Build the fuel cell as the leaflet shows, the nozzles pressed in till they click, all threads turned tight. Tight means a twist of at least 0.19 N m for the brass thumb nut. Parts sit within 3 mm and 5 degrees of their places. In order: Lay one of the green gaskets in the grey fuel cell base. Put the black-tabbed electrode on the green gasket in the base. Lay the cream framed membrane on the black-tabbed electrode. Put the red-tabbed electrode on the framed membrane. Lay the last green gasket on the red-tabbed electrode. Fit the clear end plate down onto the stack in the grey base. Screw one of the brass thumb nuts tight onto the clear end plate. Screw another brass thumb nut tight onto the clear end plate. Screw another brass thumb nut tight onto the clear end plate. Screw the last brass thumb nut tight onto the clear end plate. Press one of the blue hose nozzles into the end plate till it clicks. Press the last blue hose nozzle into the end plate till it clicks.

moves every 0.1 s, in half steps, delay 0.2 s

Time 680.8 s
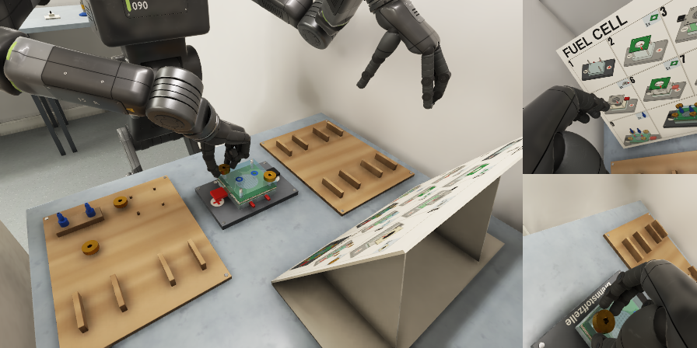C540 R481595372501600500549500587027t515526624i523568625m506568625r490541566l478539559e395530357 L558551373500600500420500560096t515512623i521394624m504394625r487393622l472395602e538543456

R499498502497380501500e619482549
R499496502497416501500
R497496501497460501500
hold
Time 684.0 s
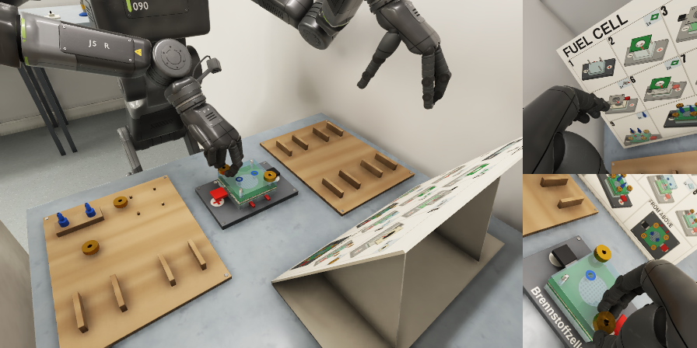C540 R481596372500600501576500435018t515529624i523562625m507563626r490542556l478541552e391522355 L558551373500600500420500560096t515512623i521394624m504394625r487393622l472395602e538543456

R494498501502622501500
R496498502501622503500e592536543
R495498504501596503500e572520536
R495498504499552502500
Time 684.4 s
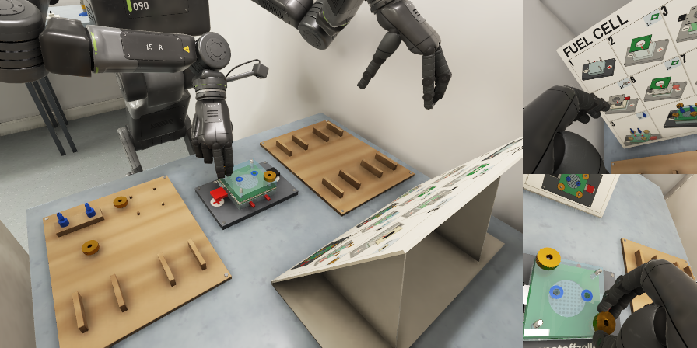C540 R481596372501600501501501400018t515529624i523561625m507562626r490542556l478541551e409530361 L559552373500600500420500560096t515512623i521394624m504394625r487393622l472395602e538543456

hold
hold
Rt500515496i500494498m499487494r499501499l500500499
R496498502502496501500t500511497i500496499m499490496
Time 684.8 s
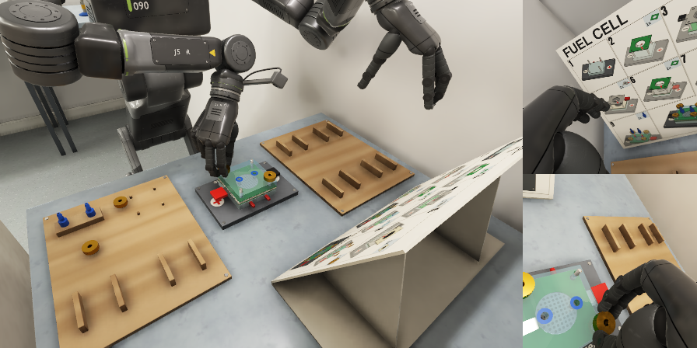C540 R481596372501600500468500405018t515529624i523561625m507562626r490542556l478541551e418533366 L559552373500600500420500560096t515512623i521394624m504394625r487393622l472395602e538543456

R496498502502488501500t500504499i500498500m499497499r501500500l501500500
R496498502500474500500t500499500i499501500m500501500r501499501l500500501
R496498502501438498500i499501500m500501500e459476475
R497498501501402498500t499498500i499501500m500502500
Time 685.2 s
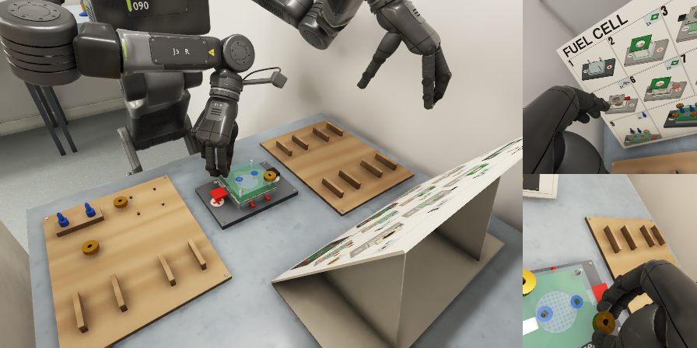C540 R481596372500600500472500404019t516529624i524562626m507563626r490543556l478541551e418533365 L559552373500600500420500560096t515512623i521394624m504394625r487393622l472395602e538543456

R497498501500380500500t499498500i500501500m500502500e414454459
R497496501498378499500t499497500i500502500m500503500
R497496501499380497500t500499500e404460471
R497498501501380498500i500502500m500502500r500500501l501500501
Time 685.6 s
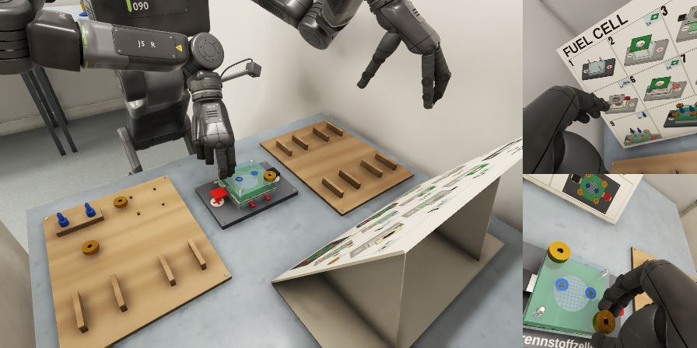C540 R481596372500600500537500407024t515526624i523565626m507566626r491542557l478541552e407527360 L558551373500600500420500560096t515512623i521394624m504394625r487393622l472395602e538543456

R496498502501386498500r499499502l501498503e430454486
R498496503501394498500i500502499m500501499r499498506l500499502
R499494502499412497500l501498503e493434500
R500494500499436497500i500501500r500500504l501498503
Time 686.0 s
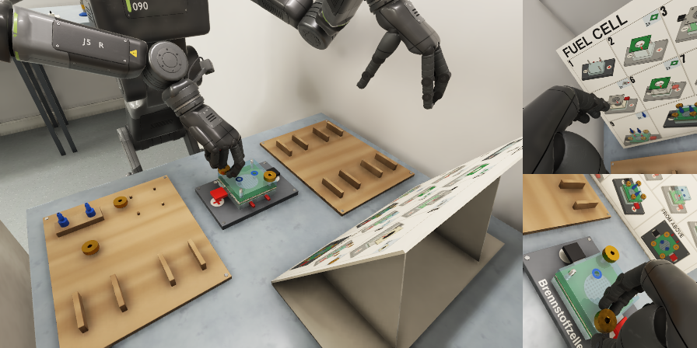C540 R480596373499600500592501462027t515526624i523567626m507568626r490541558l478540554e390519355 L558552373500600500420500560096t515512623i521394624m504394625r487393622l472395602e538543456

R500496500501452498500r500500502e528434509
R500500500501460498500r500500502l500500502e528450509
R499496497498462499500r500500502e512486503
R501494498498462499500r500500502l500500501
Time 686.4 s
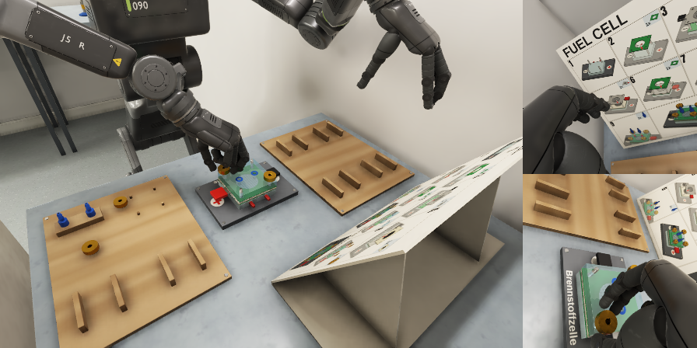C540 R480596373500600501600500505028t515526624i523568625m507568625r490540564l479538557e391507356 L558552373500600500420500560096t515512623i521394624m504394625r487393622l472395602e538543456

R499498502500454500500l500500502e471574490
R498500503500444500500e467604492
R494500501500436500500e481608499
R497496501500430500500e504594508
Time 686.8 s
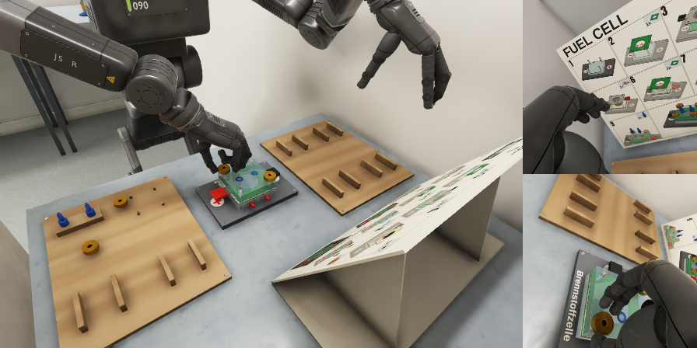C540 R481596372500600500592500538028t515526624i523568626m507568625r490540566l478538559e389515355 L558552373500600500420500560096t515512623i521394624m504394625r487393622l472395602e538543456

R497498501500412500500
R499500502498392499500
R501498503499380497500
R499498504500378500500
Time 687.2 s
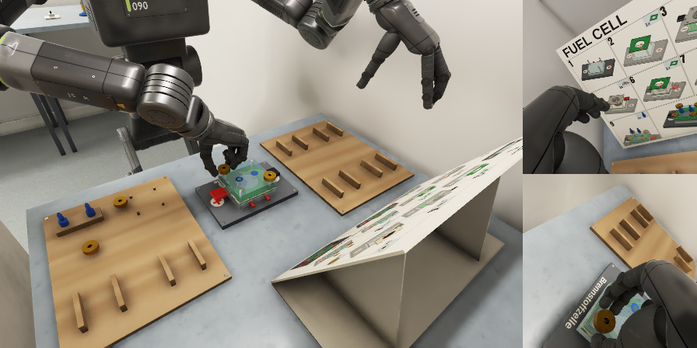C540 R480596372500600500564500577028t515526624i523568626m507568625r490540566l478538559e391528356 L558552373500600500420500560096t515512623i521394624m504394625r487393622l472395602e538543456

R499498504500378500500e622498544
R499498502497382501500
R499496502497420501500
R497496501
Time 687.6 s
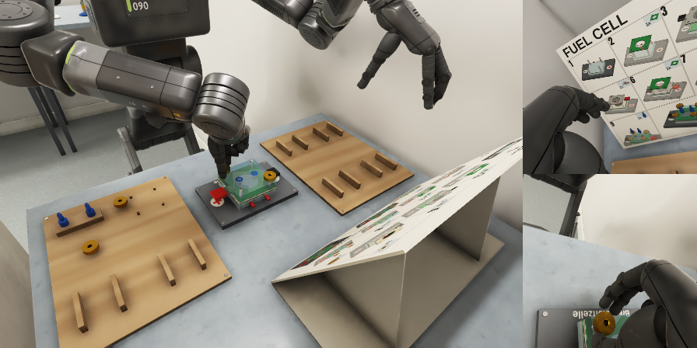C540 R481596372501600502486499599028t515526624i523568626m507568625r490540566l478538559e412532363 L558552373500600500420500560096t515512623i521394624m504394625r487393622l472395602e538543456

R497498498497492501500
Rt499500500
hold
R497498501t500504500i500495500m499495500
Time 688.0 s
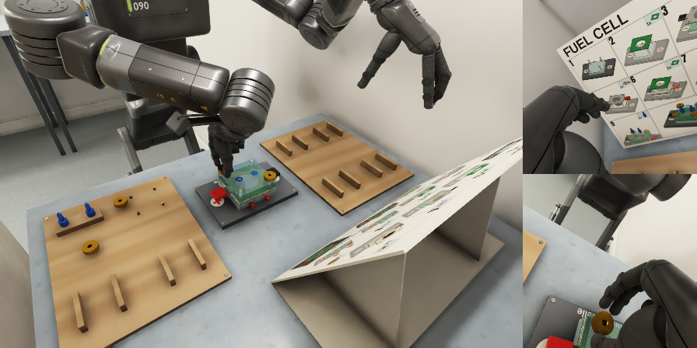C540 R481595372500600501461499592028t516525624i523568626m507568625r490540566l478538559e421531367 L558552373500600500420500560096t515512623i521394624m504394625r487393622l472395602e538543456

R497498501500502500500
R497498501500508500500t500504500i500494500m500495500
R496498502500514500500t500499500i500494500m500495500
R496498502500536500500t500501500i500499500m501500500e472500484
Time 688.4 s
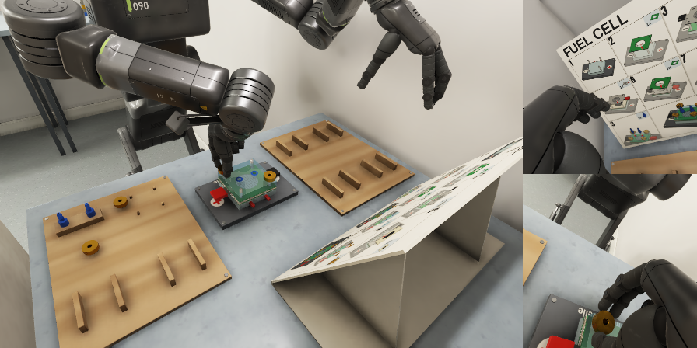C540 R481595372500600501462499593022t515528624i523564626m506564625r490540566l478538559e421531367 L559552373500600500420500560096t515512623i521394624m504394625r487393622l472395602e538543456

R497498501500574500500t501508498i500497499m500498499r500500499l500501499
R497498498500606500500t502516496i499496498m500496498r500500497l501501498e403504458
R496498499500620500500t502518495i499492497m499493497l501501497
R497496501500620500500r500500497e389496468
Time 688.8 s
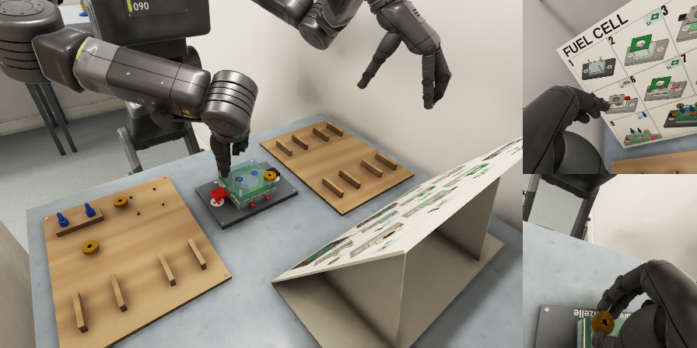C540 R481596372500600500497500600019t515529624i524562626m507563625r490540565l478539559e415532364 L559552373499600500420500560096t515512623i521394624m504394625r487393622l472395602e538543456

R497496501501618498500i498490497m499492497r500500497l501500498e399482475
R499496502501606498500t504516495i498491497r500500497l500500498e424454480
R499496502499584497500r500500497l500500498e454436486
R499496502498566499500r500500497l500500498e484422492
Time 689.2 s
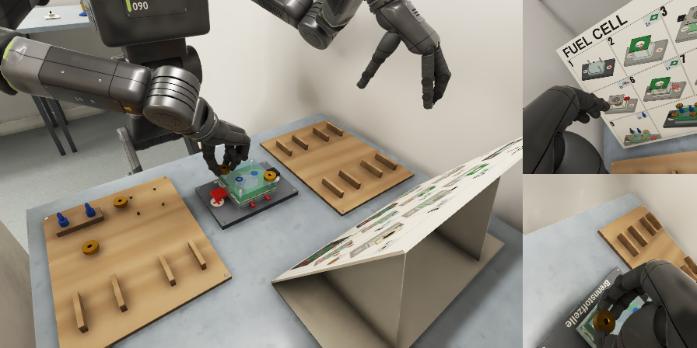C540 R480596372499600500576500565017t514531624i524562625m505563625r490540561l479540555e390528356 L558551373500600500420500560096t515512623i521394624m504394625r487393622l472395602e538543456

R499496502500556500500e507416497
R499498502500552500500r500501498l500501498
R499498502500548500500e530416508
R498496503500544500500
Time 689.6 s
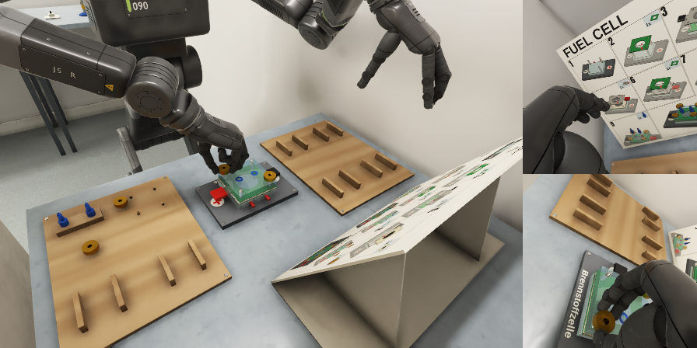C540 R481596372500600500595500532017t515531624i524562625m505562625r490540559l479540553e388516355 L558552373500600500420500560096t515512623i521394624m504394625r487393622l472395602e538543456

R498496503502542501500r500501499l500501499
R498498503503542499500
R498498503501542498500e481538492
R498496503500542500500r499501499
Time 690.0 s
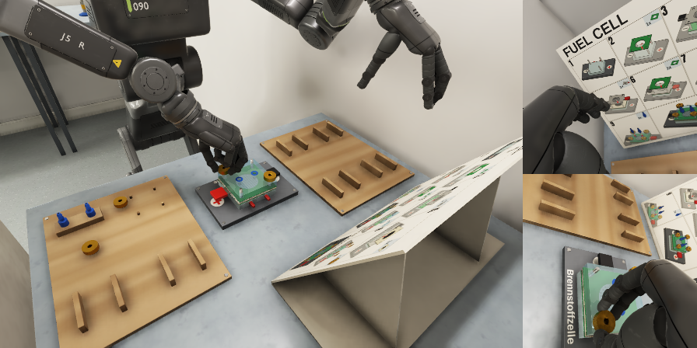C540 R481596372500600500600500503017t515531624i524562625m505562625r490541557l478541552e393504356 L559552373500600500420500560096t515512623i521394624m504394625r487393622l472395602e538543456

R498498503499562502500
R499498502500590500500
R499498502500612500500e546556507
R499498502500620500500
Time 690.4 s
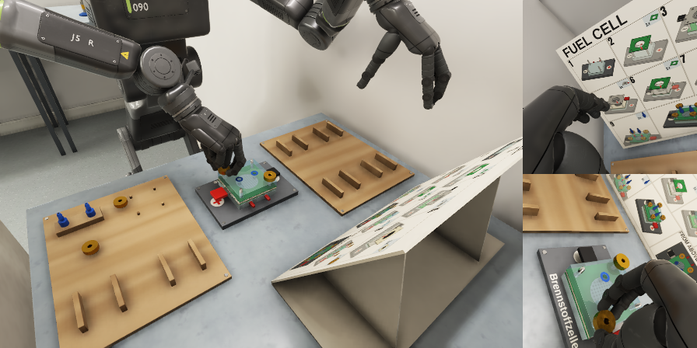C540 R480596372500600500594500467017t515531624i524562625m505563625r490542556l478542551e390512355 L558552373500600500420500560096t515512623i521394624m504394625r487393622l472395602e538544456

R500498500500622500500e593536524
R498498499502624501500
R497498501501624503500
R497498501501624503500e587546542
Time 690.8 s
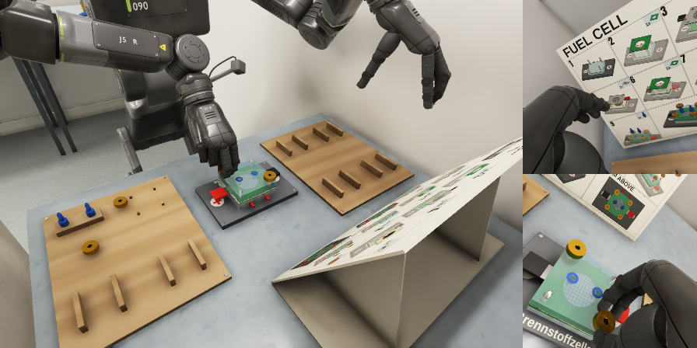C540 R481596372501600500541500409017t515530624i524562625m505562625r490542556l478542551e401522357 L558551373500600500420500560096t515512623i521394624m504394625r487393622l472395602e538543456

R496496502501594503500
R496496502501550503500
hold
hold
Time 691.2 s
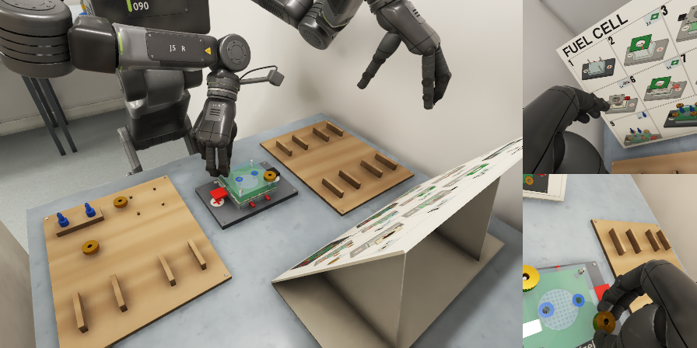C540 R481596372501600500470500405017t514530624i524562625m505562625r490542556l478542551e418531365 L559552373500600500420500560096t515512623i521394624m504394625r487393622l472395602e538543456

R496498502500502500500
hold
hold
hold
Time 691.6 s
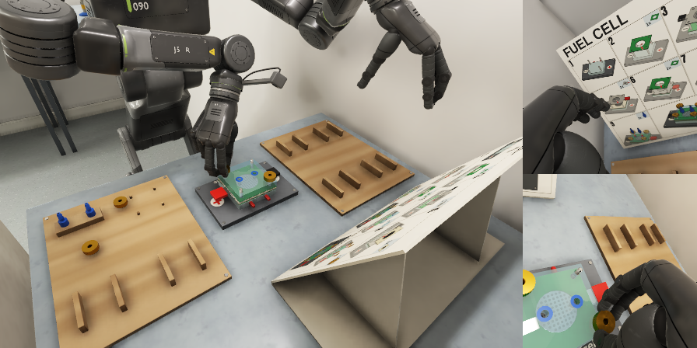C540 R481596372501600500469500405017t515530624i524562625m505562625r490542556l478542551e418531365 L558552373500600500420500560096t515512623i521394624m504394625r487393622l472395602e538543456

hold
Rt504516495i498490497r500501499
R494498501
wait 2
R496498502500498500500t503515496i498490497
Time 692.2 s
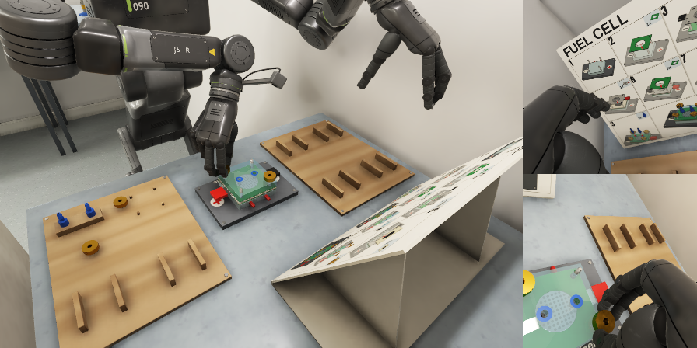C540 R481596372501600500469500405017t516530624i524562625m505562625r490543556l478542551e418531365 L559552373500600500420500560096t515512623i521394624m504394625r487393622l472395602e538543456

R496498502500490500500t501507498i499495499m500497499
R497498501500476500500t499500500i500499500m500501500
R497498501500440500500t500499500i500501500
R497498501500406500500t500498500i500501500m500502500e436464466
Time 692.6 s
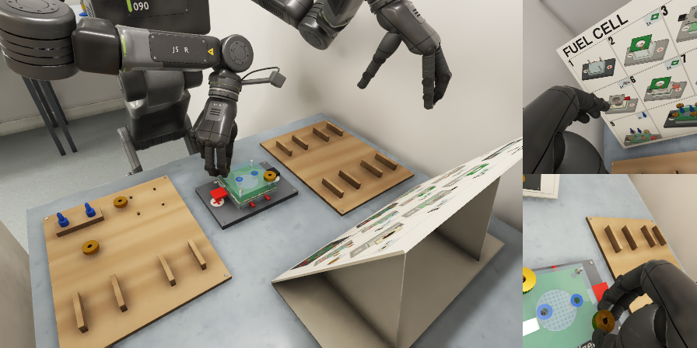C540 R481596372500600500473500404018t516530624i524563626m505562625r490543556l478542551e418531365 L559552373500600500420500560096t515512623i521394624m504394625r487393622l472395602e538543456

R497498501500386500500t500498500i500502500m500502500
R497496501501382498500t499497500i500502500m500503500e411456467
R497498501499380497500t499499500i500502499
R497496501499382497500i500502499m500502500r500499501l500499501e417458480
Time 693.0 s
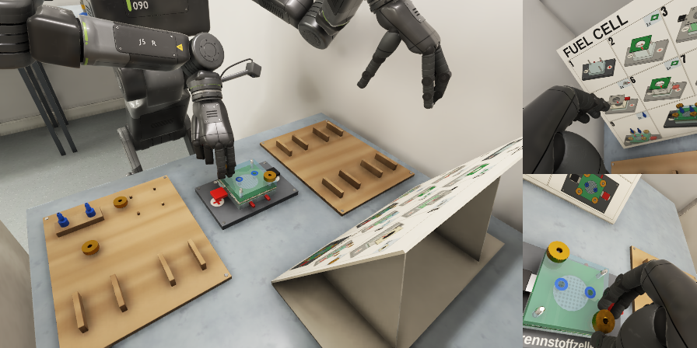C540 R481596372500600500536500407023t516527624i524566626m505565625r490543556l478542551e407525360 L558551373500600500420500560096t515512623i521394624m504394625r487393622l472395602e538543456

R497498501498388499500r500499502l500499504
R498496503500394500500i500501500m501501500r500498506l500499503
R499496502501416498500t500499500m501501500r500500505e488442499
R502494501502440497500r500500504l501500502
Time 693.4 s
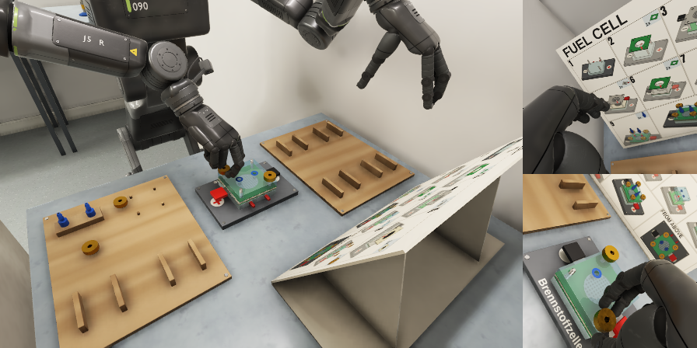C540 R480596373499600500592501462026t515526624i524568625m505567625r490542558l478541554e391517355 L558552373500600500420500560096t515512623i521394624m504394625r487393622l472395602e538543456

R502496501501456498500r500500502
R499498502500462500500r500500502e529452510
R498498499498464499500r500500502l500500502e522472507
R501498498498464499500e497512498
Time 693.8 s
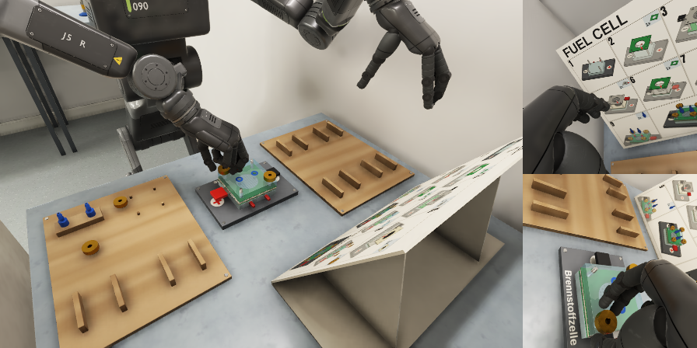C540 R480596373500600500600500502027t515526624i524568625m506568625r490541563l478540556e391506356 L558552373500600500420500560096t515512623i521394624m504394625r487393622l472395602e538543456

R500498500500460500500r500499501
R498498503500450500500r500499501l500500501e465592488
R496498502500440500500r500499501e473610494
R494498501501436498500r500500501e487604501
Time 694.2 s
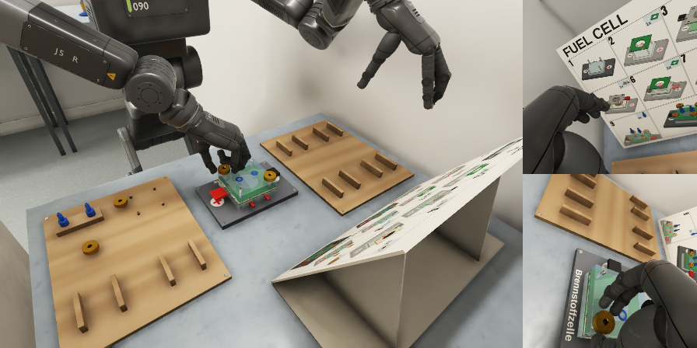C540 R481596372500600500596500528028t515525624i524568625m506568625r490541565l478540558e392506356 L558552373500600500420500560096t515512623i521394624m504394625r487393622l472395602e538543456

R497498501501448498500r500500501l501499501e501574506
hold
hold
hold
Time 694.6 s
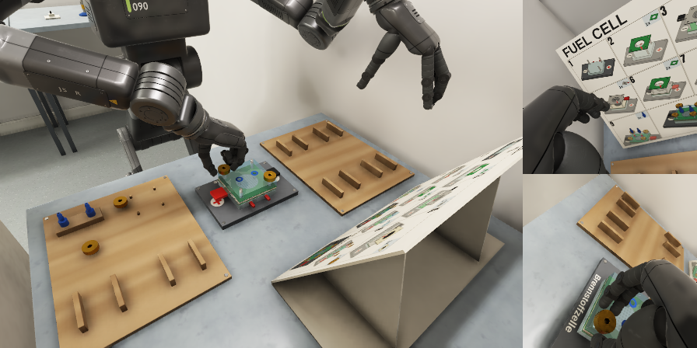C540 R480596372500600501579499561028t515525624i524568625m506568625r490540566l478540559e388525355 L558552373500600500420500560096t515512623i521394624m504394625r487393622l472395602e538543456

hold
R499498502500498500500
Rt500502500i500498500m500498500
R499498502500502500500t500504500i500496500m500495500
R499498502498506499500t500504500i500496500
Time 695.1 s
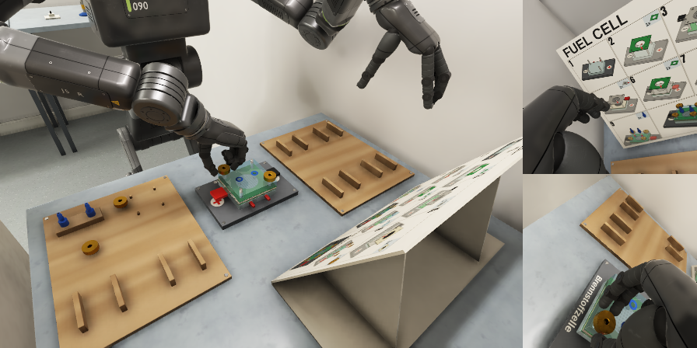C540 R480596372500600501578500563027t515525624i524568625m506568625r490540566l479539559e389526356 L558552373500600500420500560096t515512623i521394624m504394625r487393622l472395602e538543456

R497498501498512499500t500504500i500496500m500495500
R497498501500518500500t500499500i500496500m500501500
R497498501500532500500i500495500e491470496
R497498501500544500500t500504499i499499500m500496499
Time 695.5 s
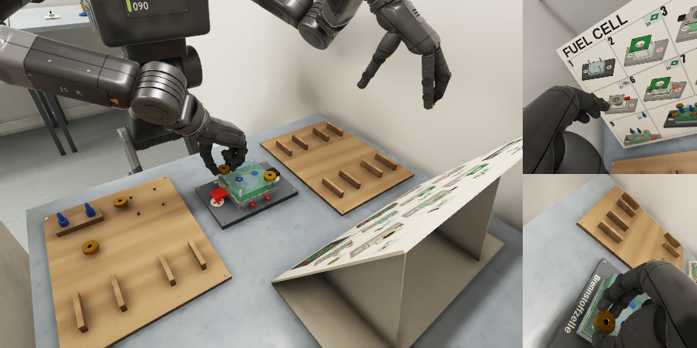C540 R480596372501600500581500558020t515529624i524564625m506564626r490540566l479539559e388526355 L558552373500600500420500560096t515512623i521394624m504394625r487393622l472395602e538543456

R497498501500552500500t501510498i499497499m500493498r500500497l500500498
R500498500500552500500t501515496i498494497m500491497e510444499
R498498499500552500500t501515496i498493497r500500497l501500497
R497498501502552501500t501516495i498492497m499490496r500500497
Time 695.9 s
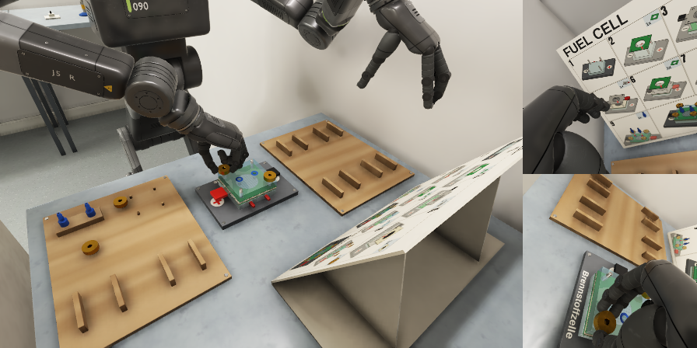C540 R480596372500600500595500531019t515530624i524563626m507564626r490540564l479539558e387519355 L558551373500600500420500560096t515512623i521394624m504394625r487393622l472395602e538543456

R497498501502552501500l501501498
R498498499500550500500t502515496r500500497l500500498
R498498499500552500500t502510498i499495499m500492497l500500498
R497498498499568502500t502512497m500491497r500501497l500500498e506544502
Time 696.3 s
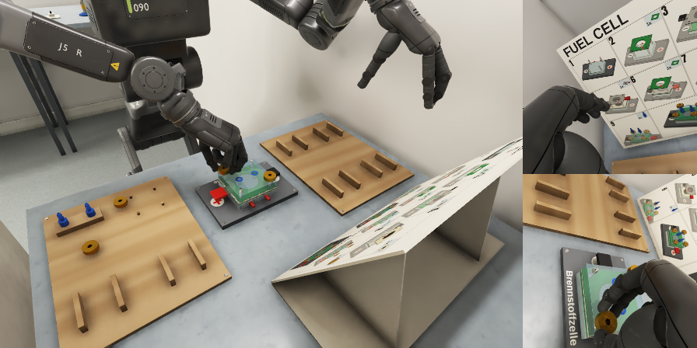C540 R480596373500600501600500497017t514531624i524562625m506564626r490540561l479540555e388512355 L559552373500600500420500560096t515512623i521394624m504394625r487393622l472395602e538544456

R497498498499594502500t503514496i499493498m500490496r500501497l500501498
R497498498500610500500t503514495l500501498e551548510
R497500498500618500500m499489495r500501498
R497498498500622500500l500501499e591538523
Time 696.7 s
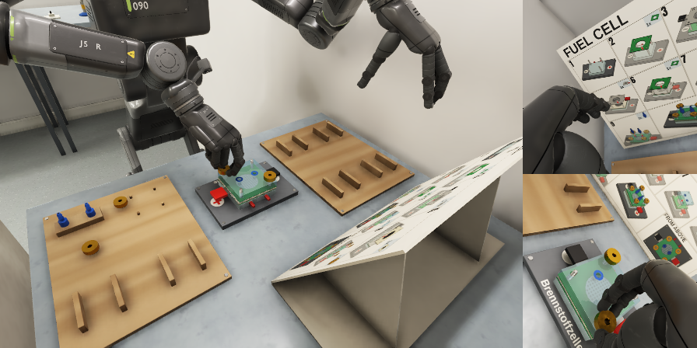C540 R481596373500600501585500448018t514531624i524562625m507565626r490541558l479540552e389521355 L559551373500600500420500560096t515512623i521394624m504394625r487393622l472395602e538543456

R497498501499622502500r500501499
R496498499499620502500t506515496m499491497r499502499e597538539
R496498499501620503500
R494498501501592503500t509515496e564520534
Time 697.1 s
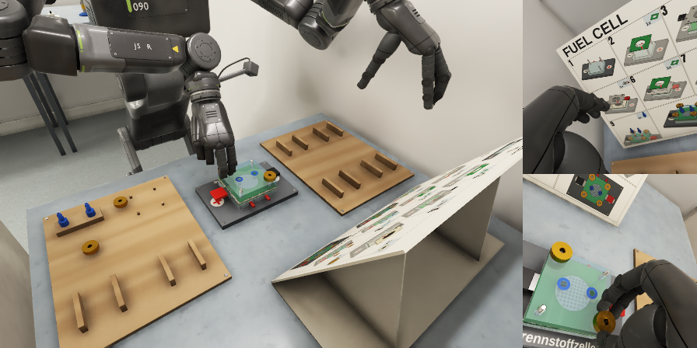C540 R481596372501600501520501402016t511531623i525562625m506563625r490542556l478542551e405529359 L559552373500600500420500560096t515512623i521394624m504394625r487393622l472395602e538543456

R496498502499548502500t511516496m500493498
Ri498491497m500495498
hold
Rt513515496
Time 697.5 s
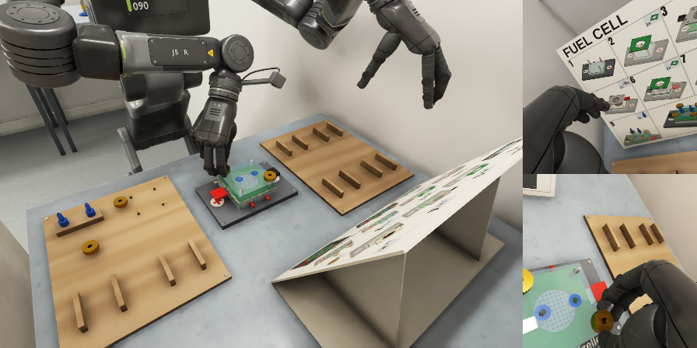C540 R480596372500600500469500405015t509532623i525563625m506560625r490543556l478542551e417534365 L558552373500600500420500560096t515512623i521394624m504394625r487393622l472395602e538543456

R499498502501498498500t510511497i498494498m500497498
R500498500501490498500t503503500i499498500m500499500
R500498500500474500500t500499500i500501500m500501500
R498498499500442500500t500498500i500501500m500501500
R499498502500412500500t501498500i500502500m500502500e440466467
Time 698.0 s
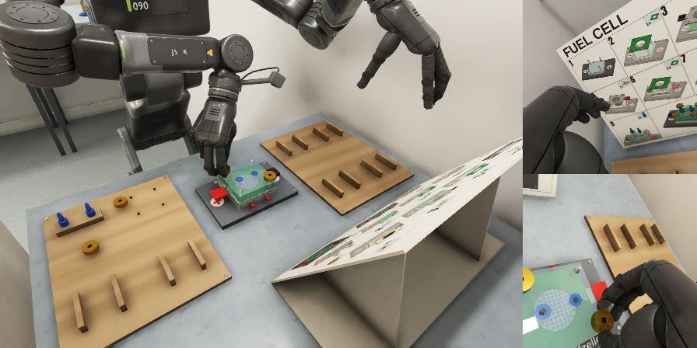C540 R480596372500600500471500404015t509532623i525563625m506561624r490543556l478542551e417534365 L558552373500600500420500560096t515512623i521394624m504394625r487393622l472395602e538543456

R497496501498396499500t501498500i500502500m500502500
R496496502498392499500t500497500i500503500m500503500e419458467
R496498502501392498500m500503500
R496498502501392498500t501498500r500499501l500499501e418460479
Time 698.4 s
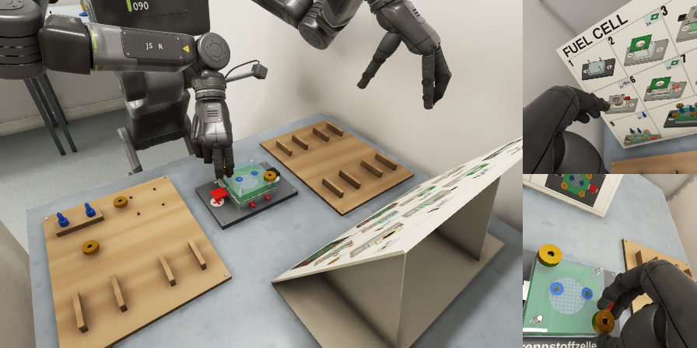C540 R480596372500600500532500405022t509528624i525566626m505564625r490543556l478542551e403526358 L558552373500600500420500560096t515512623i521394624m504394625r487393622l472395602e538543456

R497498501501392498500r500499502
R497498501500396500500t503499500i499500500m501501500r501497503l500500503
R499498502501412498500t504500501r500499506l501499503e473456497
R499496502501426498500
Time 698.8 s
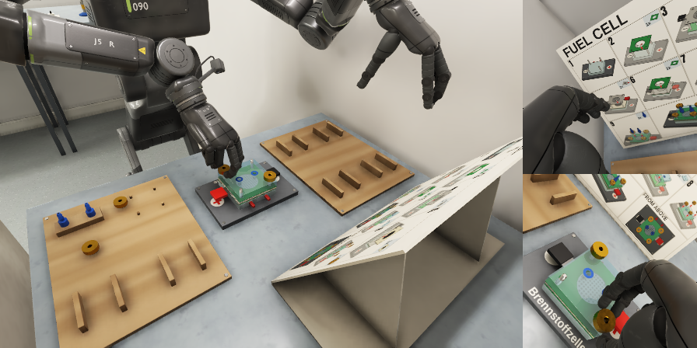C540 R480596372499600500584501445026t510526624i525567626m505566625r490542557l478541552e391520355 L558551373500600500420500560096t515512623i521394624m504394625r487393622l472395602e538543456

R501496503501436498500l500500502e524426507 Le500500500
R502496501499454497500r500500501l500500502
hold
Rr500500501l501499502
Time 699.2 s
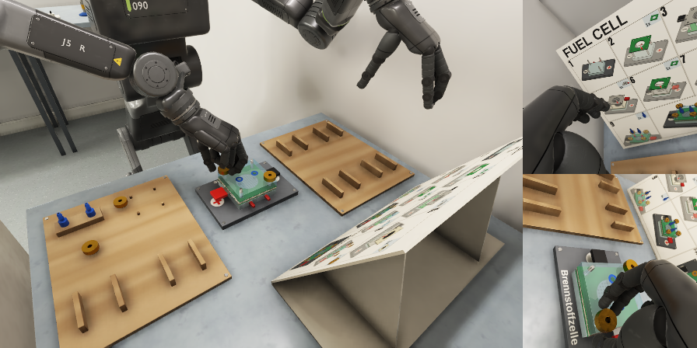C540 R480596373499600501600501497027t514526625i524567625m506568625r490541563l478540555e390509355 L558552373500600500420500560096t515512623i521394624m504394625r487393622l472395602e538543456

R497498501r500500502l501499502
Rt501500500m500501501l501499502
Rr500500502
Rl500500501
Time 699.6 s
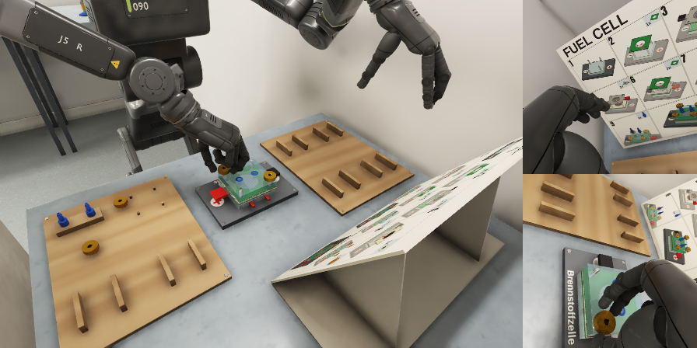C540 R480596372500600500600500506026t514526625i524567625m506567625r490541564l479539558e391506356 L558552373500600500420500560096t515512623i521394624m504394625r487393622l472395602e538543456

hold
R501498503
hold
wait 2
Rt501505500i500496500m500495500
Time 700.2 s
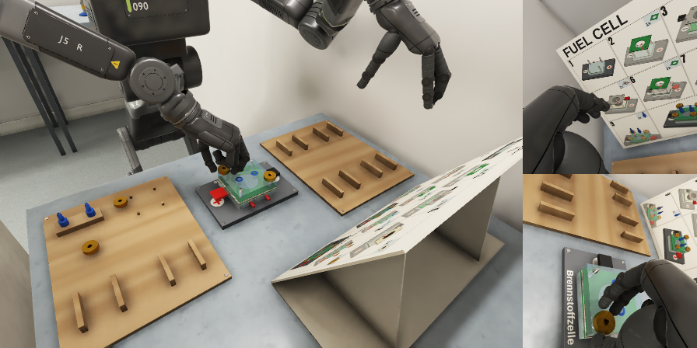C540 R481596372500600500600500506027t514526625i524567625m506569626r490541566l479539559e392506356 L558552373500600500420500560096t515512623i521394624m504394625r487393622l472395602e538543456

R499498502500504500500t501506500i500495500m500494500
R498500503500508500500t500506500i500494500m500494499
R498500503500518500500t500500499i500494500m500498499
R498500503500542500500t500503499i500499500m500498499e477564494
R498500503500568500500t502513496i499495498m500493497r500500499l500500499e470594494
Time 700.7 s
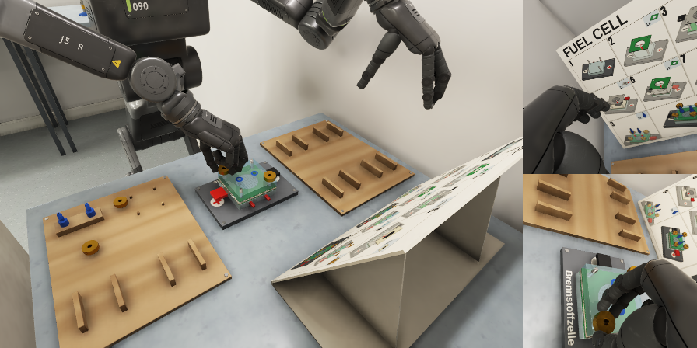C540 R481596372500600500600500502019t514529625i524563626m506564626r490541566l479539559e391507356 L558552373500600500420500560096t515512623i521394624m504394625r487393622l472395602e538543456

R497498501500590500500t503523493i498492497m499488496r500500497l501500497
R498498499500604500500t505529489i497488495m499485493
R498498496500612500500t506527490m499483493r500500497l501501497e563546514
R497498493499616502500m499481492r500500497
